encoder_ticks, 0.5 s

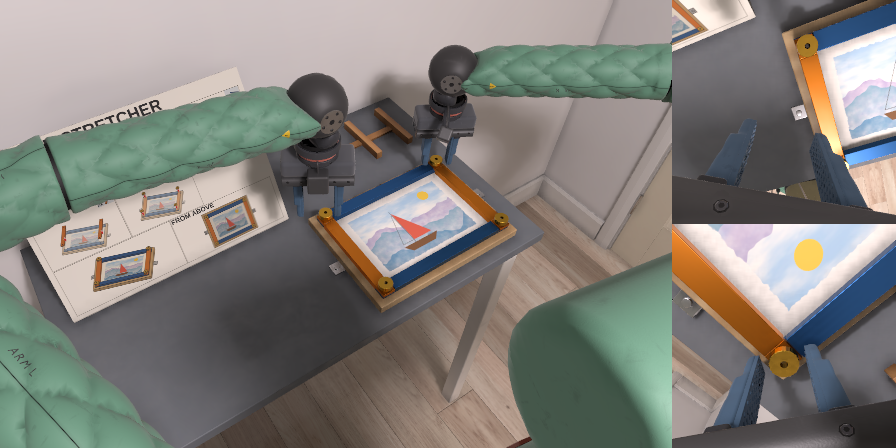R joints 95 59 -103 110 -91 81 -106, 733 -337 848, 0 0 -100, 40 92 0, 38. L joints 101 29 -97 115 -83 84 -120, 639 -24 944, 0 0 -100, -44 -90 0, 50. Torso joints 566. Base. Camera 69 242 1640, 57 -30 -76, -46 -89 1
3134,2722,880,3296,1015,2973,842,38,3196,2377,941,3361,1109,3004,677,50,566,0,0,2048

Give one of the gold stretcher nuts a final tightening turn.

3134,2720,880,3293,1018,2976,841,0,3196,2377,941,3361,1109,3004,677,50,566,0,0,2048
